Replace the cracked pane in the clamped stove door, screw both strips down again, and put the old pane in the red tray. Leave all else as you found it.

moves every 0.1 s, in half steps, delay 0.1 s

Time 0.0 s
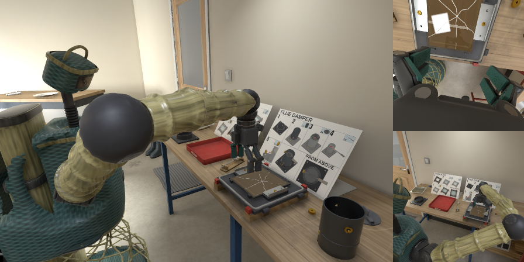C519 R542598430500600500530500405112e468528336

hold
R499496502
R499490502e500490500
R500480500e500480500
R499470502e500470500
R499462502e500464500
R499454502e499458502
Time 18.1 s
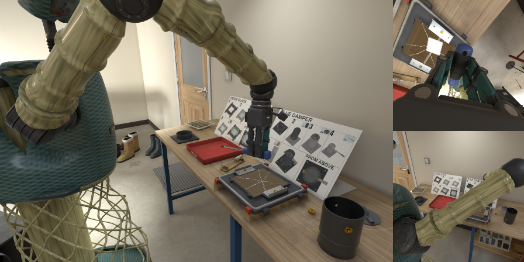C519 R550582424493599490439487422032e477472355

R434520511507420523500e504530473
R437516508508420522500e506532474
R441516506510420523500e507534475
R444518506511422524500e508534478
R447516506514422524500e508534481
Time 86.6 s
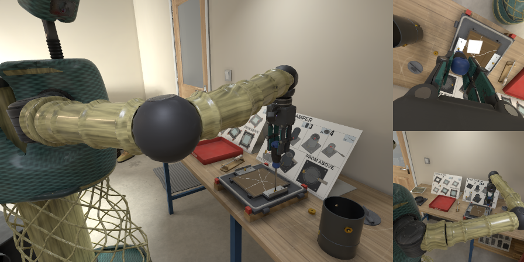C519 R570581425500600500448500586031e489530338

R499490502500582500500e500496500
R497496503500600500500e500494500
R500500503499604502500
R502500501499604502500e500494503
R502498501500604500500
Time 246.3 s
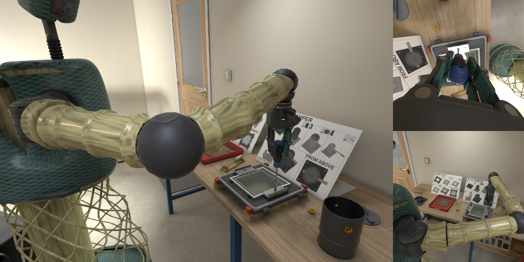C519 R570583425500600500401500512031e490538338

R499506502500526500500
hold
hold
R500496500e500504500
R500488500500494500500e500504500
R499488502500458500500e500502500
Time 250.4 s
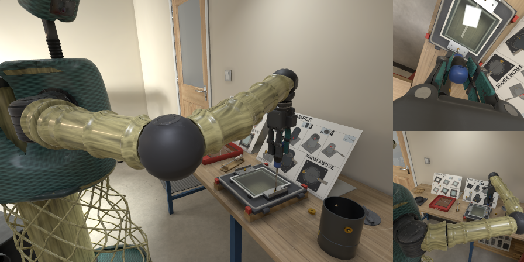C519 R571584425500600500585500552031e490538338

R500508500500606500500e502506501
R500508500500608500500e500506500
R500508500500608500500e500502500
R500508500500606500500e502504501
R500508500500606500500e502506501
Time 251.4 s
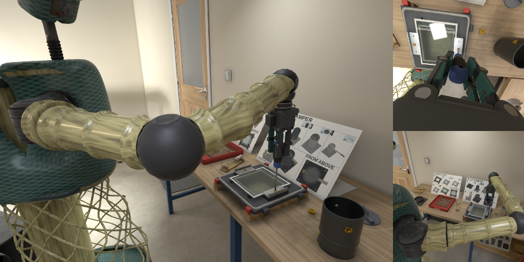C519 R571584425500600500516500401031e490539338

R499508502500608500500e500500500
R499508502500604500500e500504500
R502500501500474500500e500496500
hold
R500500500
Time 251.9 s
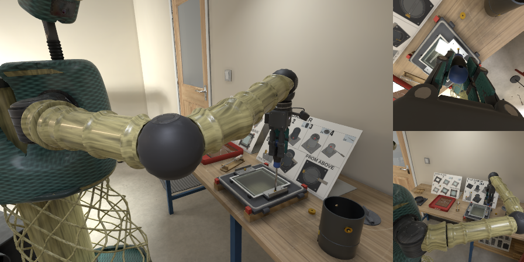C519 R571584425500600500451500413032e490538338

hold
hold
R500482500
R499464502500492500500
R494466511500472500500e502488504
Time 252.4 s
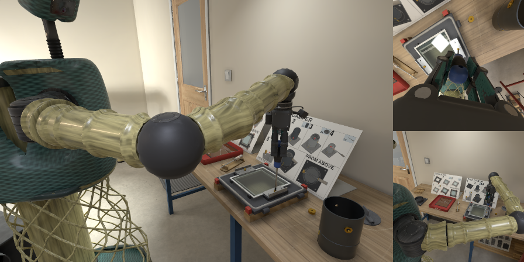C519 R571583425500600500469500405031e490537338

R489484520500450500500e507498511
R488498524499434502500e507504511
R487498523499424502500e507502511
R484498526500418500500e505498509
R483500527500416500500e507504511
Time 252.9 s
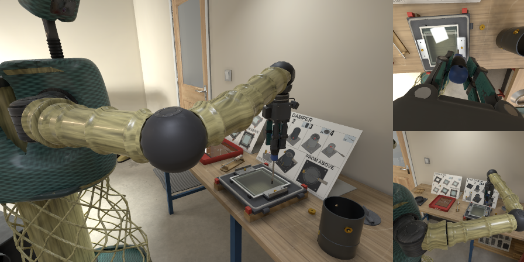C519 R569578429500600500517500401031e491536340

R486498527500418500500e507504511
R486498527500418500500e507502511
R484502526500418500500e505500509
R484498526500418500500e505498509
R484498526500418500500e505500509
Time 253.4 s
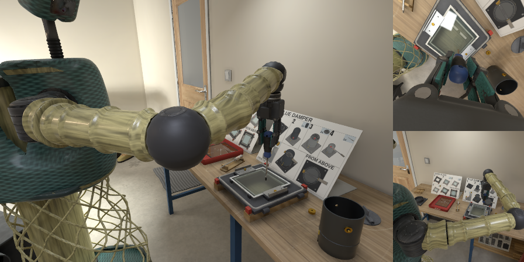C519 R565578436500600499582500442031e493536342

R486500527500416500500e505500509
R486500527500416500500e505502509
R484500526502418501500e505502509
R484500526502418501500e505504509
R484498526500418500500e505506509
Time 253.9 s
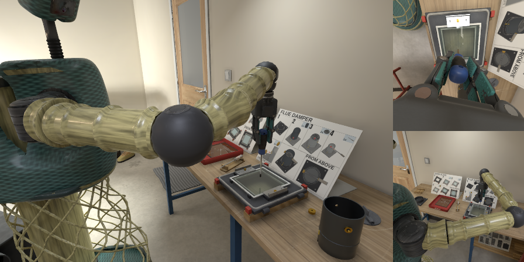C519 R561578443500600500599500516031e494536345

R484498526501418498500e505502509
R486500527500418500500e507502513
R486500527500416500500e507502513
R486500527500416500500e506500515
R484498526501418498500e507500513
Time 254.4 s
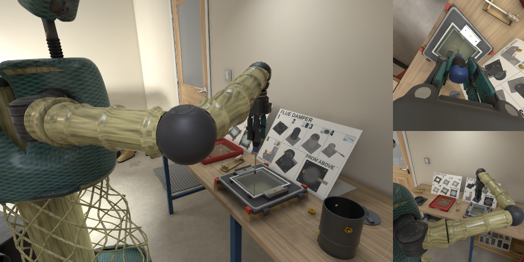C519 R557578450500600500558500581031e496537349

R483500525500418500500e507506513
R486498524500418500500e506498515
R486504527500418500500e506502512
R486498527500418500500e506500512
R484496526500418500500e506498512
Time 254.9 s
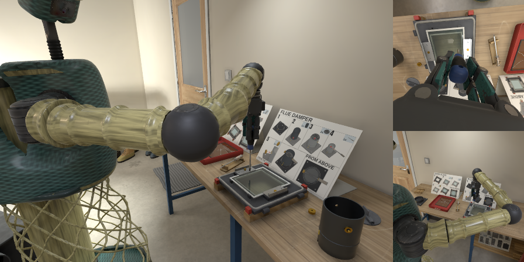C519 R553579457500600500485500599031e498538352

R484500526500420500500e506502512
R488498524500428500500e506502512
R491500518502444501500e508504509
R493502512502460501500e506504505
R496498505500480500500e502498504
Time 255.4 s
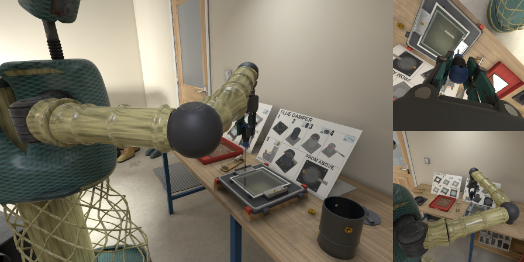C519 R550579464500600500426500567031e500538356

hold
hold
R499500502500500500500
hold
hold
hold
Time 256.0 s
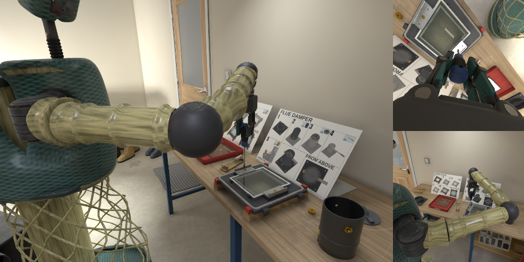C519 R549579464500600500420500560031e500538357

R499498502
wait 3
R507506508
R512514514
R507516513
R502512507
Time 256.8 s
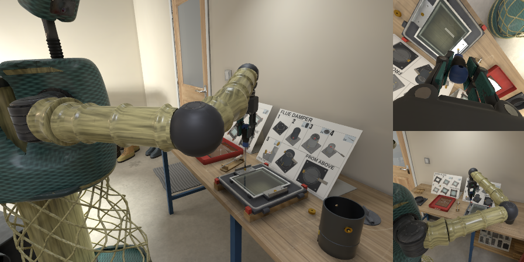C519 R551581466500600500420500560031e501538358

R499510502
R500508500
R500506500
Re501510498
hold
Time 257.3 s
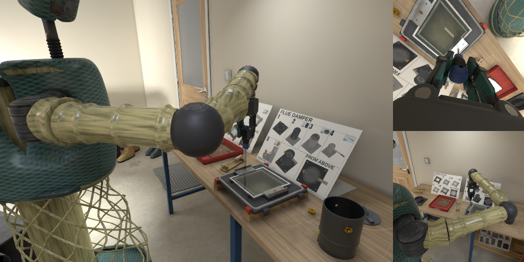C519 R551582467500600500420499560031e501539359

hold
R502504501500542500500e500504500
R500504503498584499500
R500504503498600499500e500496500
R500504500498602499500e500502500
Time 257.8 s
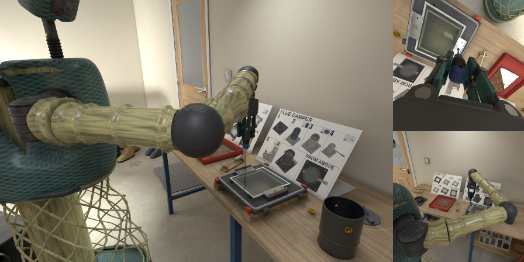C519 R551582467500600500450500586031e501539359

R500504500500602500500e500504500
R503504500500604500500e502506501
R502504501498604499500
R502504501498602499500e500498500
R500504500498602499500e500502500
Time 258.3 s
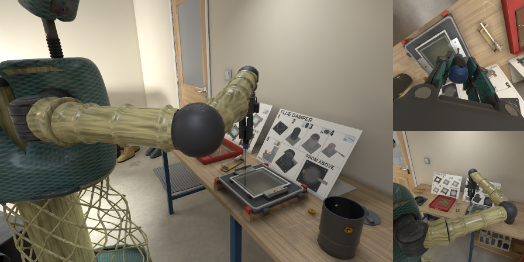C519 R551582467500600500542500591031e501539359

R501504498500602500500e500502500
R501504498500602500500e500500500
R500504500498602499500e500502500
R502504501498604499500e500500500
R503504500498604499500e500498500
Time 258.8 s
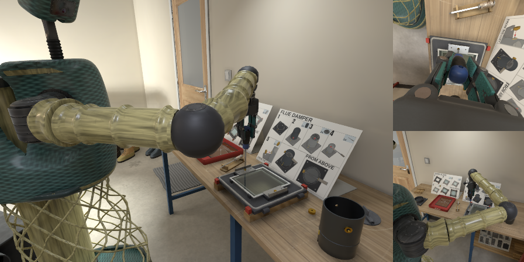C519 R551582467500600500598500518031e501539359

R501504498498602499500e500498500
R501504498498602499500e500500500
R501504498498602499500e500500500
R501504498498602499500e500500500
R501504498498602499500e500498500
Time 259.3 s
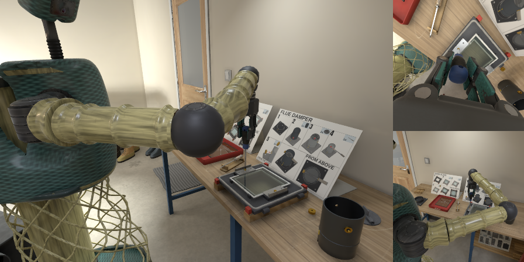C519 R551583467500600500571500430031e501539359

R500504500498604499500e500498500
R500504500498604499500e500498500
R500504500498602499500e500500500
R501504498500602500500e500500500
R501504498500602500500e500500500
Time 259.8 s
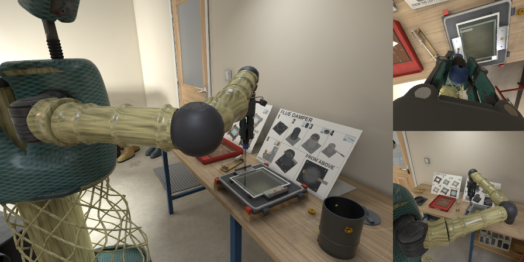C519 R551583467500600500483500401031e501538359

R500504500498602499500e500498500
R499504502497604500500e500498500
R499504502499604502500e500498500
R500504500500602500500e500500500
R500504500500602500500e500502500
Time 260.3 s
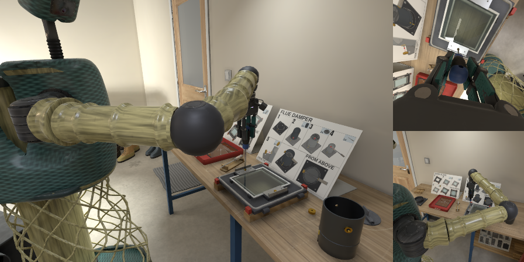C519 R551583466500600500409500458031e501538359

R499504502500576500500
R499504502500534500500
hold
R500504500500500500500
hold
R500498500
R500488500e502500504
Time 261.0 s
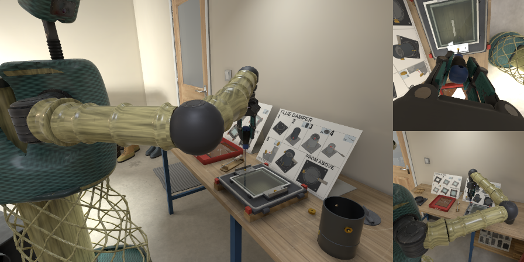C519 R551583466500600501400500500031e501537358

R500486500500472500500e502498504
R499490502500430500500e500496500
R499496502500404500500e500500500
R500498503500398500500e500504500
R500500503500396500500e500504500
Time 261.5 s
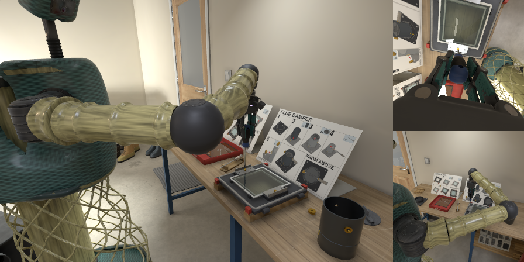C519 R551581466499600500409500458031e501537359

R499498502501396498500e500500500
R500498500501396498500e500500500
R500498500500396500500e500502500
R502500501500396500500e502506504
R502500501500396500500e500504500
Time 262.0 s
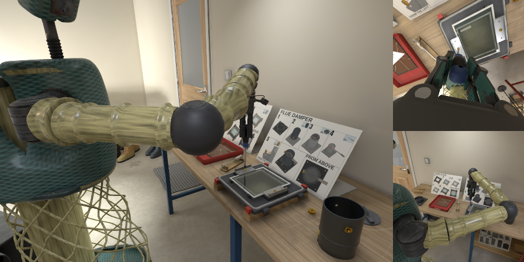C519 R551581466500600500484500401031e501537359

R499500502498396499500e500502500
R499500502498396499500e500502500
R499500502500396500500e500502500
R502500501500396500500e500502500
R502498501500396500500e500502500
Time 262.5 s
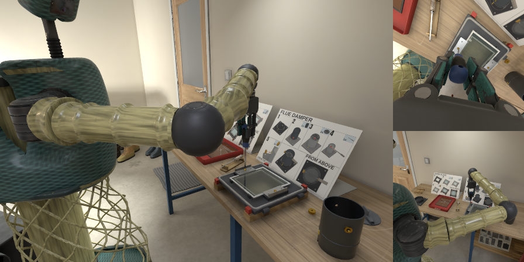C519 R551581467500600499573500432031e502538360

R499498502500396500500
R499500502501394498500e500498500
R499500502501394498500e500504500
R500500500500396500500e500504500
R500498500500396500500e500500500
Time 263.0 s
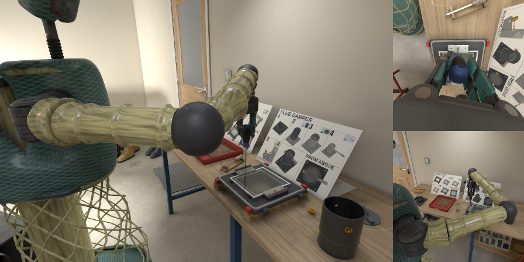C519 R551581467501600500597499523031e501538359

R499498502500396500500e500502500
R497498500500396500500e500502500
R499498502500396500500e500500500
R499500502500396500500e500500500
R499504502500422500500
